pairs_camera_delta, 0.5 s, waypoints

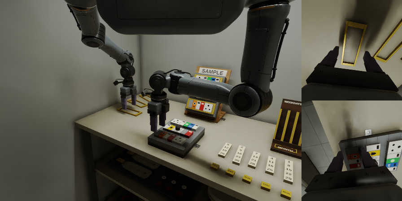R 33 113 881, 0 93 36, 58 -29 76, 55. L -132 29 1220, 1 94 34, 59 -28 76, 77. Base. Camera 500, -1 -94 -35

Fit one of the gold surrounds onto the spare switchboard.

R: position x=-1 y=-22 z=-8 rotation rx=+0.0 ry=+0.1 rz=+0.0 | L: position x=-2 y=+5 z=+2 rotation rx=+0.6 ry=+0.2 rz=-0.1 | base forward=+0 left=+0 turn_left=+0.0
